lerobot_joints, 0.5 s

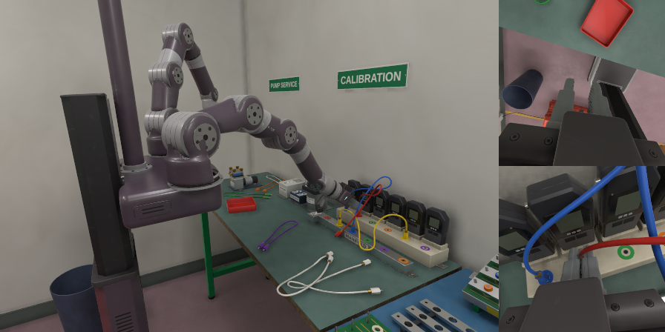R joints -19 77 27 37 -116 25 136, 703 -61 84, 79 -14 -59, -18 -98 0, 7. L joints 42 15 7 124 0 34 -36, 290 397 304, 1 0 -100, 10 -99 0, 23. Torso joints 819. Base. Camera -95 -831 533, 40 88 -25, 90 -42 -5
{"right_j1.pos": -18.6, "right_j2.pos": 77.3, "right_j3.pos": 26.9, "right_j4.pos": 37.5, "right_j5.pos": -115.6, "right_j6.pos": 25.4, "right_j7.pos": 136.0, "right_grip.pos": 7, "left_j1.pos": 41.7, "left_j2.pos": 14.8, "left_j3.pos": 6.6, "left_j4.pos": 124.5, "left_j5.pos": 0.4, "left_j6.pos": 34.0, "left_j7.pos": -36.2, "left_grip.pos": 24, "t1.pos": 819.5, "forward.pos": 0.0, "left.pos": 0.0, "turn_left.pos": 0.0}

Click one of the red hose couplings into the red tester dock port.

{"right_j1.pos": -18.5, "right_j2.pos": 76.8, "right_j3.pos": 27.8, "right_j4.pos": 37.7, "right_j5.pos": -115.4, "right_j6.pos": 25.1, "right_j7.pos": 135.9, "right_grip.pos": 0, "left_j1.pos": 41.6, "left_j2.pos": 14.7, "left_j3.pos": 6.4, "left_j4.pos": 124.3, "left_j5.pos": 0.3, "left_j6.pos": 34.5, "left_j7.pos": -36.0, "left_grip.pos": 24, "t1.pos": 817.9, "forward.pos": 0.1, "left.pos": 0.1, "turn_left.pos": 0.0}
